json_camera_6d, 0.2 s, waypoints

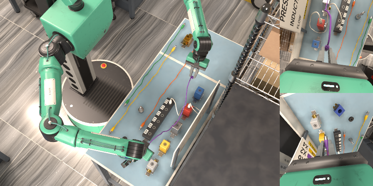R 28 277 1601, 23 17 96, -80 -53 29, 13. L 285 -97 1775, -12 69 72, -88 -40 24, 13. Base. Camera 1759, -3 -44 -90
{"right": {"position": [0.028, 0.277, 1.601], "rotation": [-0.560, 0.829, -0.017, -0.797, -0.532, 0.286], "gripper": 0.013}, "left": {"position": [0.285, -0.097, 1.775], "rotation": [-0.453, 0.606, -0.654, -0.884, -0.403, 0.239], "gripper": 0.013}, "base": [0.000, 0.000, 0.000]}

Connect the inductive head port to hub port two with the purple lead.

{"right": {"position": [0.078, 0.239, 1.632], "rotation": [-0.552, 0.764, 0.333, -0.688, -0.643, 0.336], "gripper": 0.000}, "left": {"position": [0.217, -0.004, 1.748], "rotation": [-0.213, 0.410, -0.887, -0.969, -0.206, 0.138], "gripper": 0.000}, "base": [0.000, -0.001, 0.001]}
